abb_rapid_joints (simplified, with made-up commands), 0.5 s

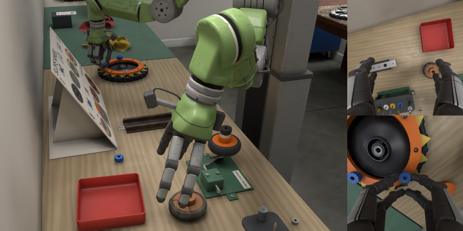R joints 40 6 22 67 141 117 55, 412 -477 873, 0 0 -100, 70 72 0, 23, tips 19 -19 147, 18 20 147, -18 7 144, -18 -7 143. L joints 54 12 11 101 138 147 149, 399 527 1030, 32 -1 -95, -26 -96 -8, 126, tips 18 74 147, 18 -74 147, -18 -74 147, -18 74 147. Torso joints 847. Base. Camera 556 1039 1438, -26 -84 -48, -96 29 1
T_ROB_R: MoveAbsJ [40.2,5.8,21.7,67.5,140.8,117.0,54.7], v10, fine, tool0;
T_ROB_R: g_MoveTo 22.7;
T_ROB_R: Set_thumb [18.5,-19.2,146.8];
T_ROB_R: Set_index [18.4,19.5,146.5];
T_ROB_R: Set_middle [-18.4,6.9,143.6];
T_ROB_R: Set_ring [-18.4,-7.4,142.9];
T_ROB_L: MoveAbsJ [54.5,11.8,11.3,100.8,137.7,146.7,148.7], v10, fine, tool0;
T_ROB_L: g_MoveTo 126.1;
T_ROB_L: Set_thumb [18.4,74.0,146.6];
T_ROB_L: Set_index [18.4,-74.1,146.5];
T_ROB_L: Set_middle [-18.4,-74.1,146.5];
T_ROB_L: Set_ring [-18.4,74.1,146.5];
Set_torso [847.5];
Set_base [0.0,0.0,0.0];

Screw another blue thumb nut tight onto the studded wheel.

T_ROB_R: MoveAbsJ [40.2,5.9,21.6,67.4,140.8,116.9,55.1], v10, fine, tool0;
T_ROB_R: g_MoveTo 32.4;
T_ROB_R: Set_thumb [18.5,-23.4,146.8];
T_ROB_R: Set_index [18.4,23.8,146.6];
T_ROB_R: Set_middle [-18.4,21.1,146.1];
T_ROB_R: Set_ring [-18.4,-22.0,146.1];
